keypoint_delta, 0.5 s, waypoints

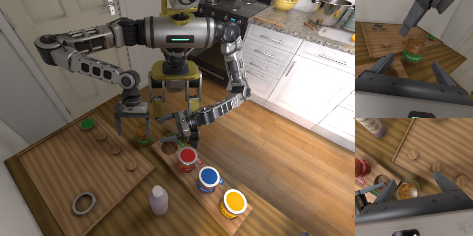R -153 554 394, 0 90 -44, -100 0 1, 98. L -49 601 443, -95 27 -17, -18 -1 98, 101. Base. Camera 674, 3 76 65, 100 -4 0

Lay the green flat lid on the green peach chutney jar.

R329532559466503495503504529 L500499500500501500500501500 B500500500
